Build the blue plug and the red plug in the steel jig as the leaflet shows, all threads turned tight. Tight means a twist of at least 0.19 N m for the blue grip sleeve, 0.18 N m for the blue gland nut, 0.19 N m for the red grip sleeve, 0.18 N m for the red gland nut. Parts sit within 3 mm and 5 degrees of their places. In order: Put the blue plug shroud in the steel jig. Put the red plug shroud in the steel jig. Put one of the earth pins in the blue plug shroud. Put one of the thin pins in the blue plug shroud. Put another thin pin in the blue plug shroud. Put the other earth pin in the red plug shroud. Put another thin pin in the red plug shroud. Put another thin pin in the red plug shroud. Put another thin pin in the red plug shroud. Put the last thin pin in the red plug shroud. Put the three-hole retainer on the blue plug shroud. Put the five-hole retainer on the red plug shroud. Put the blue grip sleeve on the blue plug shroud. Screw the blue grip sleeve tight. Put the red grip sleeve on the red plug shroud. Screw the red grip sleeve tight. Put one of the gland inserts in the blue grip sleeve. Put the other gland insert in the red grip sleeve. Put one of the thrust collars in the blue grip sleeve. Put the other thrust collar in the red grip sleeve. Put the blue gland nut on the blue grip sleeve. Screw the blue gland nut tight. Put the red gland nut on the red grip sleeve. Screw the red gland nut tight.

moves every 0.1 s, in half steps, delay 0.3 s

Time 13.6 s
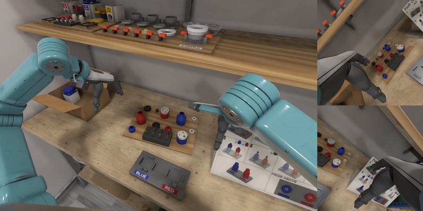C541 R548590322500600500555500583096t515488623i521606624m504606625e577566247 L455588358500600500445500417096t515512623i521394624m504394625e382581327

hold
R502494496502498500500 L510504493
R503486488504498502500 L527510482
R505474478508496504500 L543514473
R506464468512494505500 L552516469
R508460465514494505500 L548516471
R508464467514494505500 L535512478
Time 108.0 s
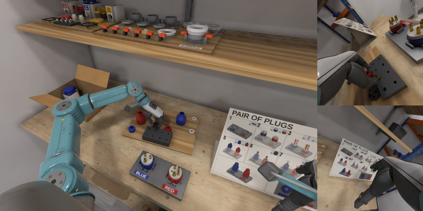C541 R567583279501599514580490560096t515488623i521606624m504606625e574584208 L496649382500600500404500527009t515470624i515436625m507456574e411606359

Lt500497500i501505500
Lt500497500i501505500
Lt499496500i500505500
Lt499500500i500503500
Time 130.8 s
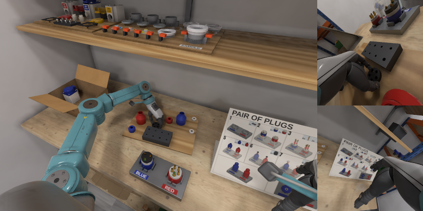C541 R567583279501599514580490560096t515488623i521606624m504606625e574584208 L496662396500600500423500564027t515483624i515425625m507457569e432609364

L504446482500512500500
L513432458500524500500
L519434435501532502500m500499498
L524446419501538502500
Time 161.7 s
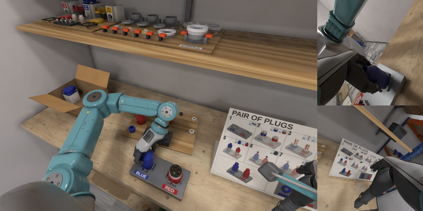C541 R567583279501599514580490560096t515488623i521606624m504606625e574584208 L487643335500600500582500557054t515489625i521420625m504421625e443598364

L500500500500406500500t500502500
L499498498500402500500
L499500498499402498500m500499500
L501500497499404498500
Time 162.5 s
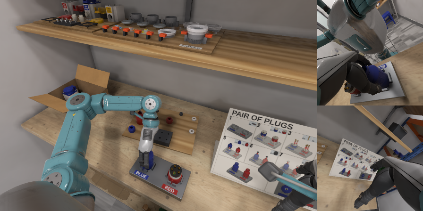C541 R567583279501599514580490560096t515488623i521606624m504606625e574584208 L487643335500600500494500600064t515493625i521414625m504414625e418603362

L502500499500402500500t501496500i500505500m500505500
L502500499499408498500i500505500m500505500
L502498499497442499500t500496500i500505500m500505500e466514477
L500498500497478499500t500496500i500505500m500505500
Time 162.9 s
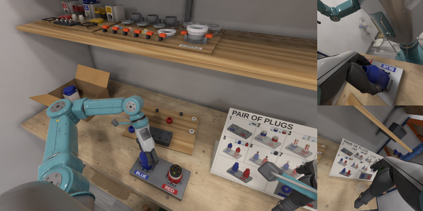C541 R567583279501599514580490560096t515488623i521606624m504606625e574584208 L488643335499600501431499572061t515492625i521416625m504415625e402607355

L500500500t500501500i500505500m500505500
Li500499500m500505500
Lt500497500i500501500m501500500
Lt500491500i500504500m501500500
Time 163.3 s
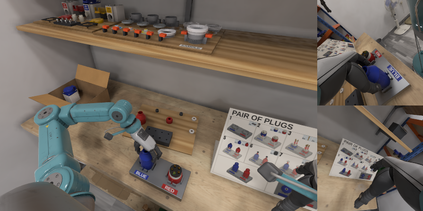C541 R567583279501599514580490560096t515488623i521606624m504606625e574584208 L488643335500600500410500544053t515489625i521421625m504421625e397608353

Lt501486499i499508499m500502499
L500502500m500504499
Lt501487499i499509499m500505499
Li500509499m500505499
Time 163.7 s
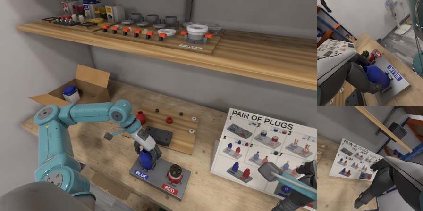C541 R567583279501599514580490560096t515488623i521606624m504606625e574584208 L488643335500600500410500544051t515488625i521421626m504422625e397608353

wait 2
L498502501500544500500t501478496i499515497m500508498
L498502501500588500500t503465491i499524495m500512497
L498502501500608500500t503461489i499527493m501514496
L498502501500608500500t503460489i499528493m501515496
L498502501500608500500
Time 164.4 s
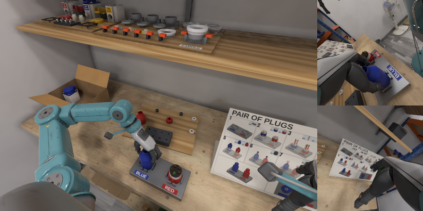C541 R566583279501599515580490560096t515488623i521606624m504606625e574584208 L487643335500600500421500562050t515487624i521421625m503423625e402607356

L498502501502608499500e595482529
L499502503502608499500
L499502503502608499500
L499502503501608502500e589486509
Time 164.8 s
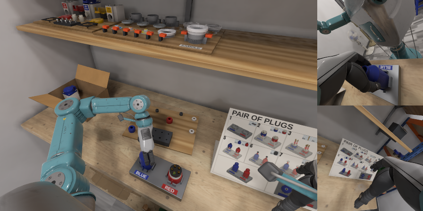C541 R567583279501599514580490560096t515488623i521606624m504606625e574584208 L487643335500600500488500599049t515487625i521421625m503423625e421604363

L499502503501604502500
L499502503500582500500
L499502503500554500500e535492498
L499502503502528499500
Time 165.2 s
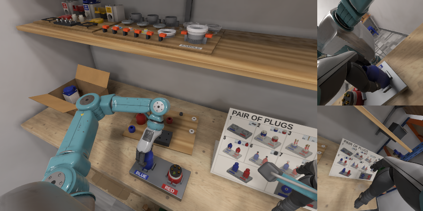C541 R567583279501599514580490560096t515488623i521606624m504606625e574584208 L487643335500600500561500579049t515487625i521422625m503423625e439601364

hold
hold
Lt501469493i500521496m501511498
Lt500489499i500507499m500504499e497490499
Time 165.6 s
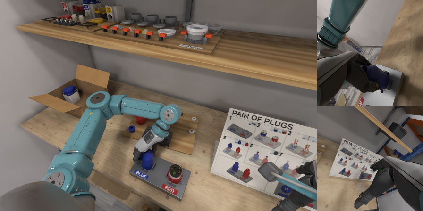C541 R567583279501599514580490560096t515488623i521606624m504606625e574584208 L487644336500600500585500553049t515487625i521422625m503423625e444600364

L501502502500496500500t500501500i500499500m500499500
L501502502500490500500t501501500m500499500e493488499
L500502500500460500500t501501500i500498500m500499500e471496501
L500500500502426499500t501502500i500498500m500498500
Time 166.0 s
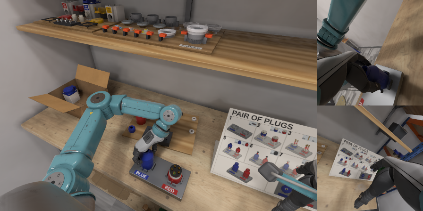C541 R567583279501599514580490560096t515488623i521606624m504606625e574584208 L487644336500600500585500553051t514488625i521421625m503422625e443599364

L500500500500406500500t501505500i500495500m500495500
L499500498500402500500t501506500i500493500m501492500
L501500497500402500500t500503500i500496500m501495500
L502500499499404498500t500500499i500499500
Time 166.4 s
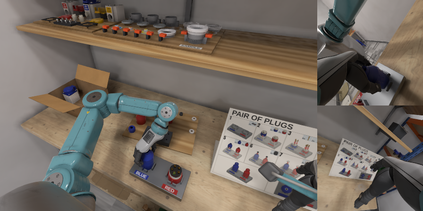C541 R567583279501599514580490560096t515488623i521606624m504606625e574584208 L487644336500600501560499580056t515490625i521418625m503419625e435600364

L500500500499404498500t500498500i500501500
L499500498500404500500m500501500
L502500499500404500500
L502498499500404500500t500497500i500503500m500503500
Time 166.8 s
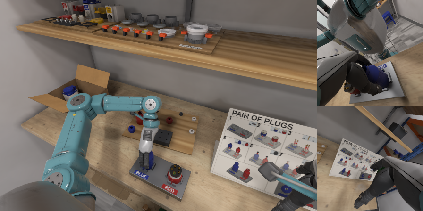C541 R567583279501599515580490560096t515488623i521606624m504606625e574584208 L487644335500600500494500600065t515494624i521413625m504413625e417604362

L500500500500402500500t500496500i500505500m500505500
L500500500499408498500t500496500i500505500m500505500
L502500499497442499500t500496500i500505500m500505500
L502500499497478499500t500496500i500505500m500505500
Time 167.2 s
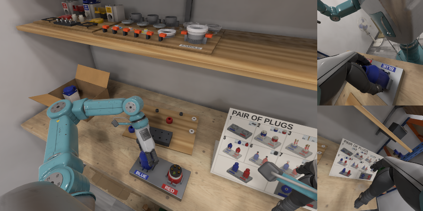C541 R567583279501599514580490560096t515488623i521606624m504606625e574584208 L487644335499600501431499572061t516491625i521415625m504415625e402607355

Lt500501500i501500500m500505500
L500500500t500498500i500501500m500501500
Lt500493499i500504499m500501499
L500500500500512500500t501482498i499511499m500504499
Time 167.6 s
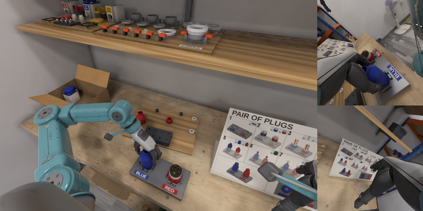C541 R567583279501599514580490560096t515488623i521606624m504606625e574584208 L488644335500600500410500544053t515489625i521420625m504421626e397608352

L500500500500532500500t502469494i499519497m500510498
L500500500500548500500t503461490i499525495m500513497
L499500498500554500500i499525494
L497500499500554500500t503460488i499527493m501515496
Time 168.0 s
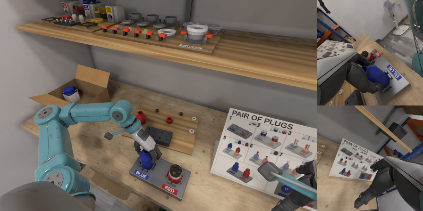C541 R567583279501599514580490560096t515488623i521606624m504606625e574584208 L488644335500600500415500553051t515487624i521421625m504422625e399608353

L498500501501552502500
L500500500501552502500
L499500498500554500500
L497500499500546500500e535486516
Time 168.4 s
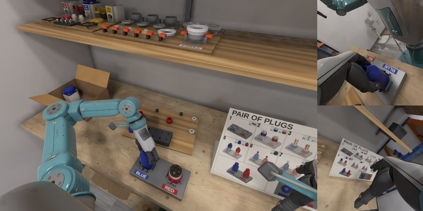C541 R567583279501599514580490560096t515488623i521606624m504606625e574584208 L487644335500600500441500581049t516486624i520421625m504422625e406606357

L497500499500532500500t499460488
L499500498500500500500
hold
Lt497460488
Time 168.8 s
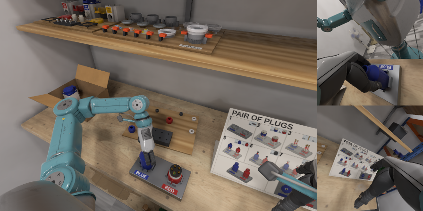C541 R567583279501599514580490560096t515488623i521606624m504606625e574584208 L488644335500600500468500595049t519486624i520421625m503423625e413604360

hold
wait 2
L500500500500506500500
L500500500500510500500
L500500500500512500500
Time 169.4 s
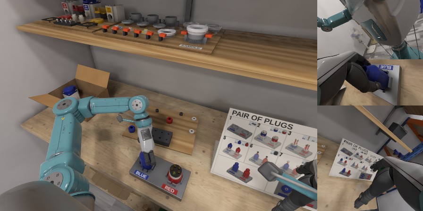C541 R567583279501599514580490560096t515488623i521606624m504606625e574584208 L487644335500600500464500593049t517486624i520421625m504423625e412604360

L498500501500512500500t497460488
L500500500500496500500
hold
hold
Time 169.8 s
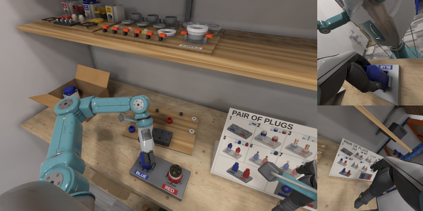C541 R567583279501599514580490560096t515488623i521606624m504606625e574584208 L488644335500600500470500595049t517486624i520421625m503423625e414604360

hold
hold
Lt498477496i500515498m501508498
Lt500498500i500501500m500501500
Lt500501500i500499500m500499500
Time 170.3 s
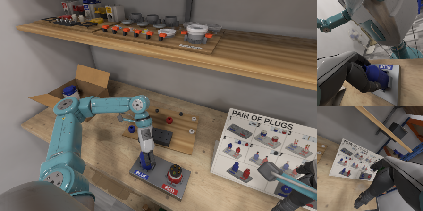C541 R567583279501599514580490560096t515488623i521606624m504606625e574584208 L488644335500600500466500594052t516488625i521420625m504422626e413604360

Lt500501500i500499500m500499500
Lt499501500i500498500m500498500
L500496500t499501500i500498500m500497500
L500482500t499507499i500492500m500493500
L500462500m500493500
L499440498t500503500i500496500
L498428505i501500500
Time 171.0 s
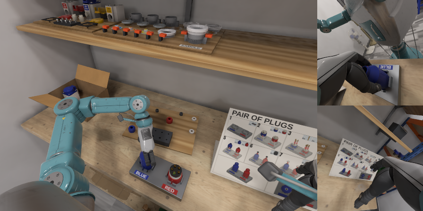C541 R567583279501599514580490560096t515488623i521606624m504606625e574584208 L488642335500600500466500594059t515491624i521416626m503417626e413604360

L492440538500492500500m501500500
L486462574500480500500t500502500i500498500m501497500
L479484597500474500500t500502500
L478498603500472500500
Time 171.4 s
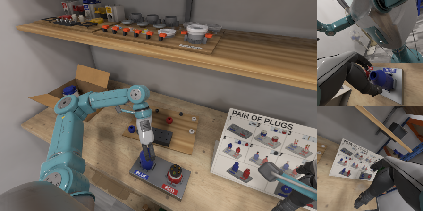C541 R567583279501599515580490560096t515488623i521606624m504606625e574584208 L487629338500600501465500594067t515495624i521412626m504413626e414602361

L479508602500470500500
L480512604501468502500
L478514605501466502500
L478516605500466500500
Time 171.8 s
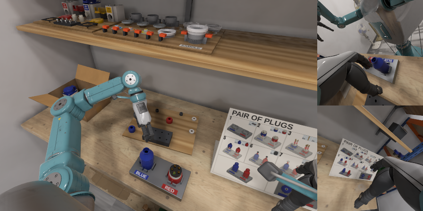C541 R567583279501599515580490560096t515488623i521606624m504606625e574584208 L483628359501600500446501584071t515496624i521410626m504410626e411603359

L480518604502468499500
L479520602503468501500
L480526599503468501500
L481532597503470501500
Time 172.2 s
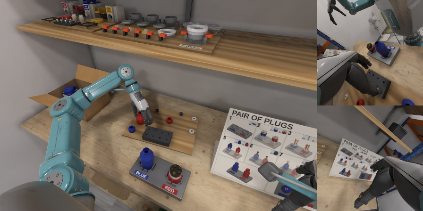C541 R567583279501599515580490560096t515488623i521606624m504606625e574584208 L479631381501600499428501569071t515496624i521410626m504410626e411604359

L485538581503476501500e525494510
L490542561501482502500e521494507
L496536536503488501500
L497530517503492501500
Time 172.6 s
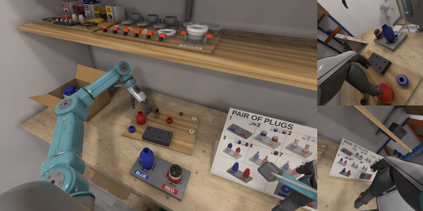C541 R567583279501599514580490560096t515488623i521606624m504606625e574584207 L475637400500600499415500553071t515496624i521410626m504410626e416604361

L499516507
L499506503
hold
hold
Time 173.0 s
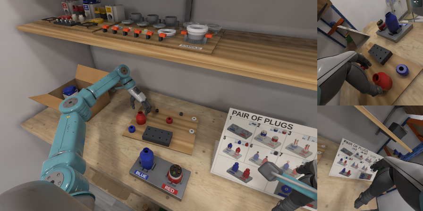C541 R567583279501599514580490560096t515488623i521606624m504606625e574584208 L474643405500600500412500547071t515496624i521410626m504410626e417604362

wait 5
L502498499
hold
hold
hold
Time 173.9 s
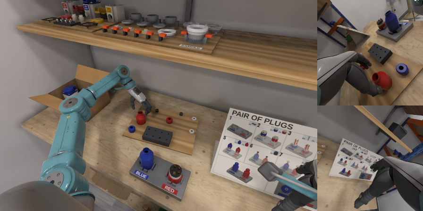C541 R567583279501599514580490560096t515488623i521606624m504606625e574584208 L474643405500600500412500547071t515496624i521410626m504410626e417604362

L499508498
L499518498
L500532500
L500542500499500498500
L500548500
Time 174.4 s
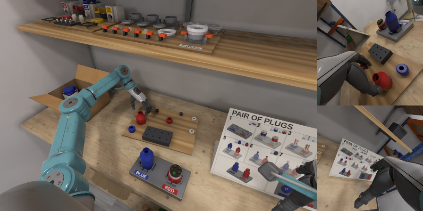C541 R567583279501599514580490560096t515488623i521606624m504606625e574584208 L474644405500600500412500547071t515496624i521410626m504410626e417604361

L498546501t500497500i500502500m500503500
L500536500t500494500i500504500m500505500
L500524500i500504500m500505500
Lt500495500i500504500m500505500
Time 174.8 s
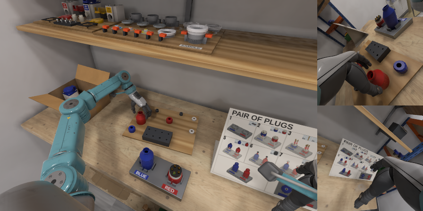C541 R567583279501599514580490560096t515488623i521606624m504606625e574584207 L474653405500600500412500547071t515496624i521410626m504410626e416607361

Lt500495500i500504500m500505500
Li500505500m500505500
Lt500496500i500505500m500505500
Lt500501500i500505500m500501500
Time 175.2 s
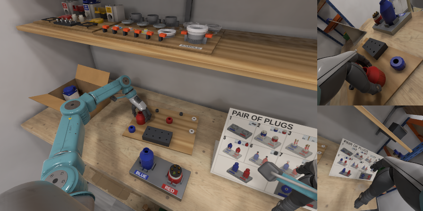C541 R567583279501599514580490560096t515488623i521606624m504606625e574584207 L474657405500600500412500547059t515490624i521415626m504416626e416607361

Lt500499500i500501500
Lt500491499i500504499m500503499
Lt501482498i500508499m500506499
Lt501479497i500512498m500507498
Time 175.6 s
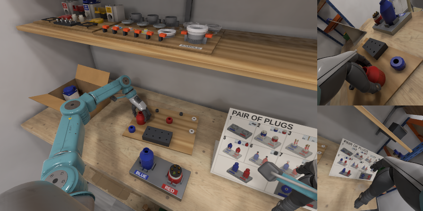C541 R567583279501599514580490560096t515488623i521606624m504606625e574584207 L474657405500600500412500547055t515489624i521420626m504419626e416607361

hold
Lt501480497i500514498m500509498
L502490499
L501470497m500508499
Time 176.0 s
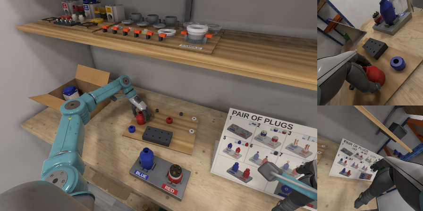C541 R567583279501599514580490560096t515488623i521606624m504606625e574584208 L474657405500600500412500547051t515486624i521420625m504420625e416607361

L508450485500498500500
L518438464500496500500
L530438443500496500500
L538448425500494500500
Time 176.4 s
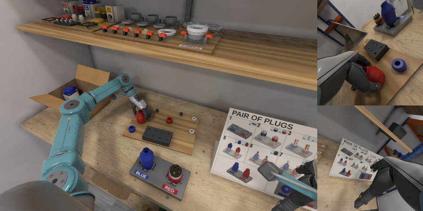C541 R567583279501599514580490560096t515488623i521606624m504606625e574584208 L475651404500600500412500547051t515487624i522421625m504421625e415606361

L544460413500494500500
L547468407498494501500
L548476404498494501500
L548482404499492498500
